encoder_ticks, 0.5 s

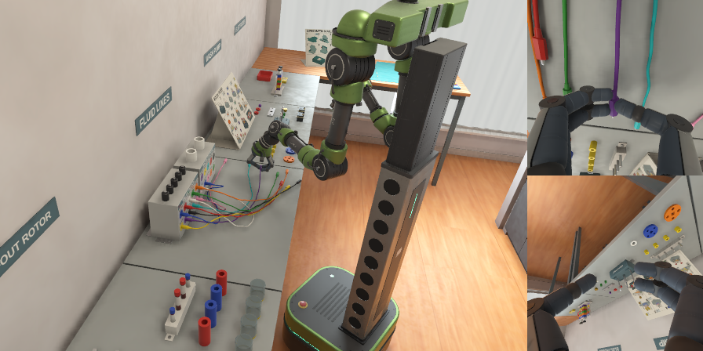R joints 16 -16 141 -30 -97 -95, 398 -339 1087, 47 6 -88, 17 97 16, 47, tips 0 -33 130, 12 32 131, -12 31 130. L joints -19 -4 98 -31 -67 -117, 492 123 888, 8 -10 -99, 81 59 0, 2, tips 0 8 125, 12 -11 130, -12 -12 130. Torso joints 758. Base. Camera -547 1418 1895, 52 -67 -53, -76 -65 7
2225,1861,3657,1712,947,965,47,0,-33,130,12,32,131,-12,31,130,1830,2004,3161,1693,1288,722,2,0,8,125,12,-11,130,-12,-12,130,758,0,0,2048

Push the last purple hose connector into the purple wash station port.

2225,1861,3657,1711,947,965,47,0,-33,129,12,32,131,-12,32,130,2025,2033,3250,1664,1039,851,0,0,-9,112,12,7,118,-12,7,119,758,0,0,2048
